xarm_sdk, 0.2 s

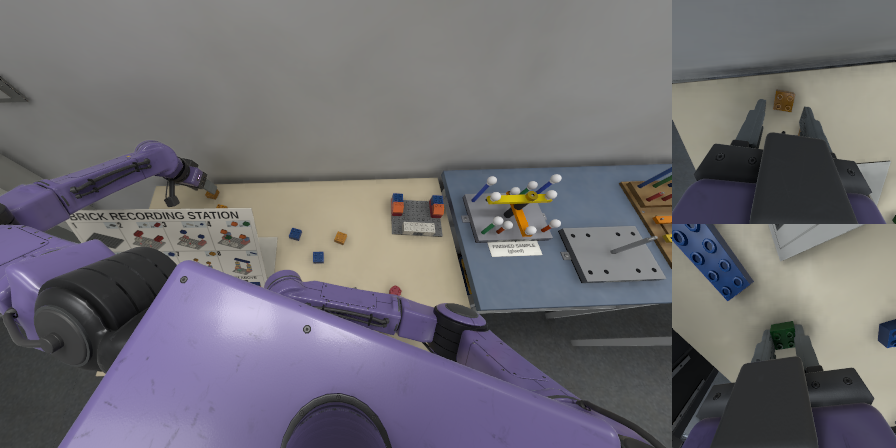R 167 150 20, 0 0 -100, 98 20 0, 30. L 400 582 61, 25 3 -97, 11 -99 0, 50. Base. Head 20 64. Camera 108 22 758, 41 15 -90, 34 -94 0
right.set_servo_cartesian([166.8, 149.9, 20.0, 179.9, 0.2, 101.3])
right.set_gripper_position(274)
left.set_servo_cartesian([400.3, 581.9, 60.7, -180.0, -14.4, 6.6])
left.set_gripper_position(455)
base.move(0.0, 0.0, 0.0)
head.move(20.1, 64.3)

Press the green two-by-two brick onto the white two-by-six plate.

right.set_servo_cartesian([169.7, 148.0, 34.9, 179.9, 0.2, 100.3])
right.set_gripper_position(12)
left.set_servo_cartesian([400.3, 581.8, 60.7, -180.0, -14.4, 6.6])
base.move(0.1, 0.0, 0.0)
head.move(20.0, 64.3)
